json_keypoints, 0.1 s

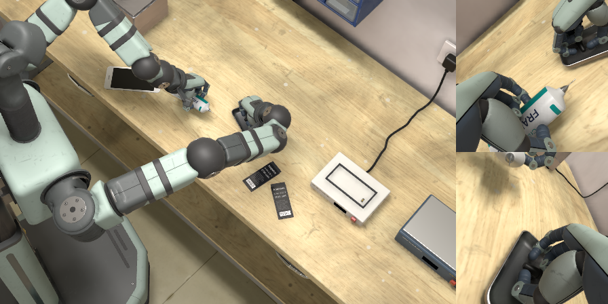R 599 -80 3, -6 9 -99, 16 98 8, 8, tips 15 24 91, 16 53 92, 5 37 59, -8 34 54. L 495 7 52, -3 -25 -97, -94 -32 11, 19, tips 14 -17 92, 14 -58 91, 5 -38 53, -8 -36 46. Camera -31 -900 1794, 26 38 -89, 85 -52 3
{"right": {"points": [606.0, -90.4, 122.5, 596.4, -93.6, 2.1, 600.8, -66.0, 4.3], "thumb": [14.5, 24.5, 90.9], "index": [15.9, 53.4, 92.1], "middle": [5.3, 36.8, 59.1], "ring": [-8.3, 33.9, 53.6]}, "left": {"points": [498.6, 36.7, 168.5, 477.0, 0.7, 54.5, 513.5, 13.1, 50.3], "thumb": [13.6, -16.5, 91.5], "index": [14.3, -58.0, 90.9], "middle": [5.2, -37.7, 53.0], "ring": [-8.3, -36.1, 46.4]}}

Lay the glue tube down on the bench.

{"right": {"points": [606.7, -90.7, 127.5, 597.1, -93.4, 7.2, 601.4, -66.7, 9.3], "thumb": [14.6, 25.9, 90.8], "index": [15.5, 53.6, 92.1], "middle": [5.3, 36.8, 62.2], "ring": [-8.3, 33.9, 55.6]}, "left": {"points": [498.7, 36.5, 164.8, 484.3, 2.9, 50.0, 506.4, 10.4, 47.4], "thumb": [13.4, -22.3, 87.9], "index": [16.1, -49.0, 87.7], "middle": [5.2, -37.7, 52.9], "ring": [-8.3, -35.6, 46.8]}}
